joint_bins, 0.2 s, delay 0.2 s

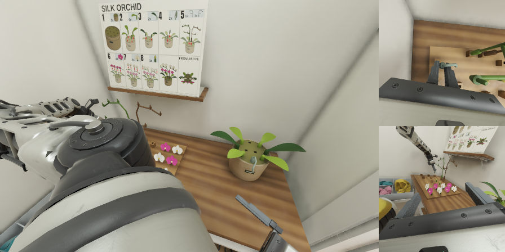R joints 31 31 -77 121 116 -24 79, 201 125 180, -24 97 2, 88 21 42, 110. L joints 93 136 -112 57 126 -54 -58, -35 776 102, 42 28 -86, 57 -82 1, 14. Torso joints 481. Base. Head 61 36. Camera 82 77 520, 39 71 -59, 87 -49 0

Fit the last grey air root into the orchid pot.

129 128 128 129 128 129 129 255 109 135 131 159 136 124 154 0 127 128 128 128 128 128
